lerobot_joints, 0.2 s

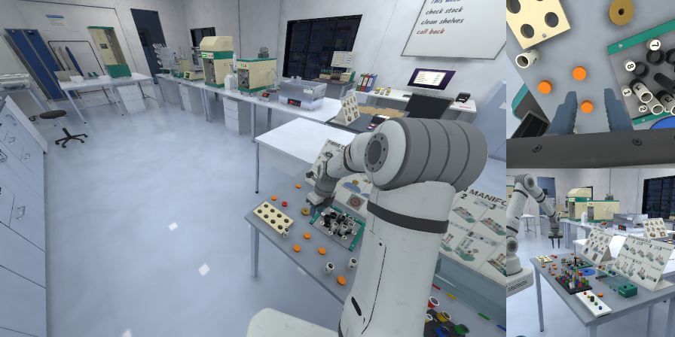R joints -6 24 113 0 44 -39, 536 45 155, 0 0 -100, 70 -71 0, 32. Torso joints 480. Base. Camera 7 174 746, 77 22 -60, 28 -96 0
{"j1.pos": -5.5, "j2.pos": 23.9, "j3.pos": 112.5, "j4.pos": -0.2, "j5.pos": 43.8, "j6.pos": -38.7, "grip.pos": 29, "t1.pos": 479.9, "forward.pos": 0.0, "left.pos": 0.0, "turn_left.pos": 0.0}

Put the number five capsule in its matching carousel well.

{"j1.pos": -11.2, "j2.pos": 24.5, "j3.pos": 116.4, "j4.pos": 0.0, "j5.pos": 39.4, "j6.pos": -38.2, "grip.pos": 29, "t1.pos": 479.9, "forward.pos": 0.0, "left.pos": 0.0, "turn_left.pos": 0.0}
